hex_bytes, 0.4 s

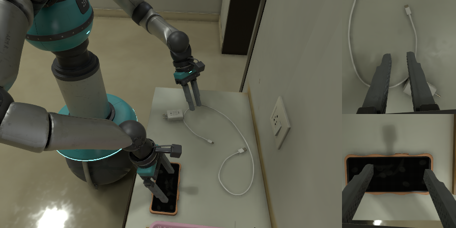R -10 650 358, 35 94 0, -20 7 -98, 77. L 87 624 652, 28 91 -32, -74 -1 -67, 23. Camera 714, 0 72 70, 100 0 0

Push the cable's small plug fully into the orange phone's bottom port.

78197D7A889580070C003A1C98AA1F7FC81A800B6F
